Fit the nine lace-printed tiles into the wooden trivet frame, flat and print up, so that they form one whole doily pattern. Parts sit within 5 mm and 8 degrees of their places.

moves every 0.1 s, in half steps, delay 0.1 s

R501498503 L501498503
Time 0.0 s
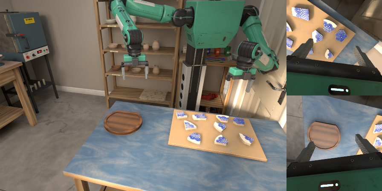C529 R491597471500600501599500513110e462507552 L621607450500600500599500514110e687589505

B501498497
B502491488
B505482476
L495498502 B507473464
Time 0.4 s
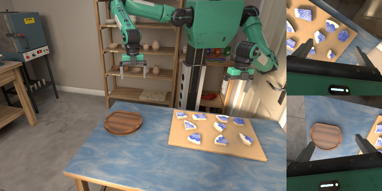C529 R486597474499600501599500511110e460507554 L617607449499600500599501512110e684589503

B509465453
B509458444
B511453436
B511448430
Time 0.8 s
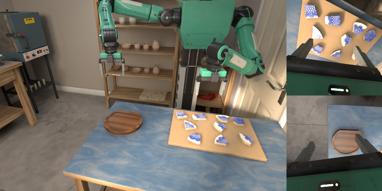C529 R453598489500600501600500496110e442507570 L578607445500600500600500497110e657588490

B512445426
B512443424
B512443423
B512444424
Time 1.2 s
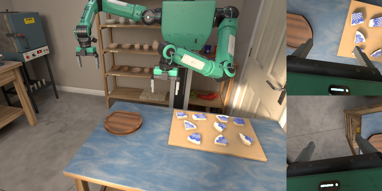C529 R410598521500600501596500474110e418507602 L522607450500600500597500474110e611588476

B511447428
R507494504 B511451434
B510457441
B509464450
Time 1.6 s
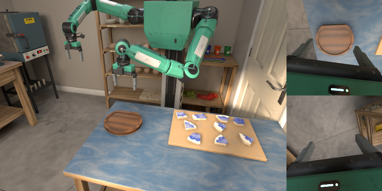C529 R377597560501600501589500454110e402506638 L472607467500600500589500455110e563589474

B507471460
B505479471
B503488483
hold
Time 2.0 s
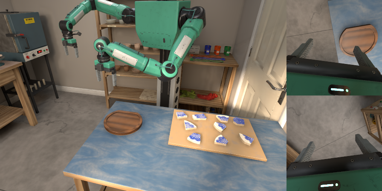C529 R364598582501600501583500445110e397507660 L448607479500600500584500445110e536589477

hold
hold
hold
hold
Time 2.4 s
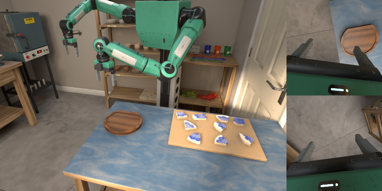C529 R365597582500600501583500444110e397507662 L448607479500600500583500445110e534589477

hold
hold
hold
L510500498500504500463
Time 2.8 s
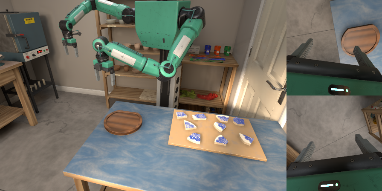C529 R364597583501600501583500444110e396507662 L447607480500600500583500445110e533589477

R504498502 L520502496500510500500e517492479
L544508493500528500500e546482454
L570514486500546500500e574474432
L596522479500560500500e604456413
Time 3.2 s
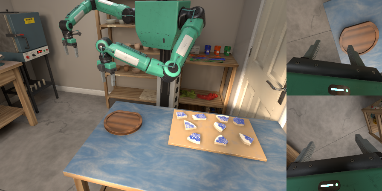C529 R364598583501600501583500444110e396507662 L453609478500600500574500433073e538587472

L615526477502572501500e622432405
L624528475502578501500e628436423
L624530475501580498500e627462452
L623530477501580498500
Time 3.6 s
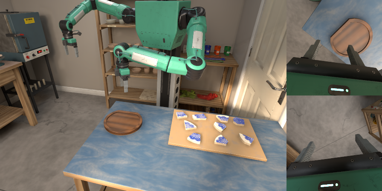C529 R364597583501600501583500444110e396507662 L477615473499600499529499404073e564576454

L623530477501580498500
L622528476500578500500
L623528474500578500500
L623530474501580498500
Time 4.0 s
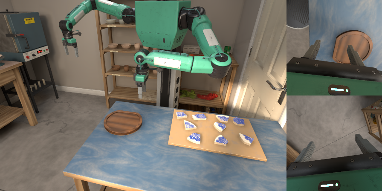C529 R364597583501600501583500444110e396507662 L503621468499600499471499404073e592571450

L623530477501580498500e622472519
L622528476500580500500
L622530476500580500500
L620530475500578500500
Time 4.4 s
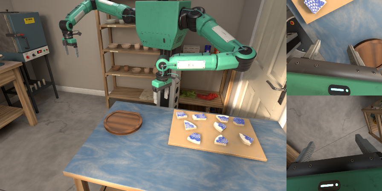C529 R364597583501600501583500444110e396507662 L530628462499600500422499438073e619564454

L617528476500576500500
L602524480500568500500
L581518485500554500500
L552512490501534498500
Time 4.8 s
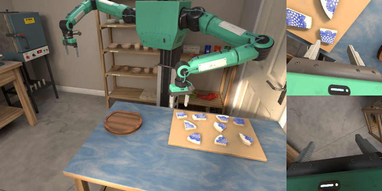C529 R364597583501600501583500444110e396507662 L553634458499600500401499486073e641553462

L527506496501518498500
L510502498
hold
hold
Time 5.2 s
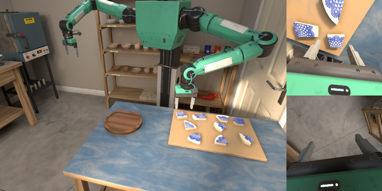C529 R364597583501600501583500444110e396508662 L558635456500600501400500498073e646550465

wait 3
L501498503
hold
L504498502
hold
L502498501
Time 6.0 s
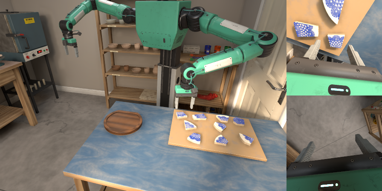C529 R364597583501600501583500444110e396507662 L558635457500600501400500498073e646550465

L502500501
L500508500
L500518500497500501500
L499534502
L499548502
